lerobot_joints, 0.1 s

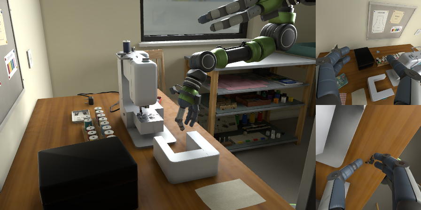R joints -14 -4 89 13 -51 146, 471 -128 42, 0 -16 -99, -76 -64 10, 26, tips 0 -22 145, 12 21 147, -12 21 147. L joints 16 -15 137 64 -78 51, 520 191 420, 93 -13 -34, -14 -99 0, 86, tips 0 52 146, 12 -51 146, -12 -51 146. Torso joints 728. Base. Camera 721 726 433, -16 -93 -34, -99 17 0
{"right_j1.pos": -13.8, "right_j2.pos": -4.5, "right_j3.pos": 88.5, "right_j4.pos": 12.6, "right_j5.pos": -50.9, "right_j6.pos": 145.6, "right_grip.pos": 21, "right_thumb_x.pos": 0.0, "right_thumb_y.pos": -22.1, "right_thumb_z.pos": 145.2, "right_index_x.pos": 11.5, "right_index_y.pos": 20.8, "right_index_z.pos": 146.8, "right_middle_x.pos": -11.5, "right_middle_y.pos": 21.0, "right_middle_z.pos": 146.7, "left_j1.pos": 15.9, "left_j2.pos": -15.0, "left_j3.pos": 137.0, "left_j4.pos": 63.7, "left_j5.pos": -78.4, "left_j6.pos": 51.0, "left_grip.pos": 68, "left_thumb_x.pos": 0.0, "left_thumb_y.pos": 52.0, "left_thumb_z.pos": 145.6, "left_index_x.pos": 11.5, "left_index_y.pos": -51.2, "left_index_z.pos": 146.5, "left_middle_x.pos": -11.5, "left_middle_y.pos": -51.2, "left_middle_z.pos": 146.5, "t1.pos": 728.2, "forward.pos": 0.0, "left.pos": 0.0, "turn_left.pos": 0.0}

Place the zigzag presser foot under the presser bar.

{"right_j1.pos": -14.0, "right_j2.pos": -3.7, "right_j3.pos": 87.6, "right_j4.pos": 11.6, "right_j5.pos": -51.4, "right_j6.pos": 154.1, "right_grip.pos": 20, "right_thumb_x.pos": 0.0, "right_thumb_y.pos": -22.2, "right_thumb_z.pos": 145.2, "right_index_x.pos": 11.5, "right_index_y.pos": 20.9, "right_index_z.pos": 146.7, "right_middle_x.pos": -11.5, "right_middle_y.pos": 21.1, "right_middle_z.pos": 146.7, "left_j1.pos": 15.9, "left_j2.pos": -15.1, "left_j3.pos": 137.0, "left_j4.pos": 63.7, "left_j5.pos": -78.4, "left_j6.pos": 50.9, "left_grip.pos": 68, "left_thumb_x.pos": 0.0, "left_thumb_y.pos": 51.7, "left_thumb_z.pos": 145.3, "left_index_x.pos": 11.5, "left_index_y.pos": -51.2, "left_index_z.pos": 146.1, "left_middle_x.pos": -11.5, "left_middle_y.pos": -51.2, "left_middle_z.pos": 146.1, "t1.pos": 728.2, "forward.pos": 0.1, "left.pos": -0.2, "turn_left.pos": 0.0}
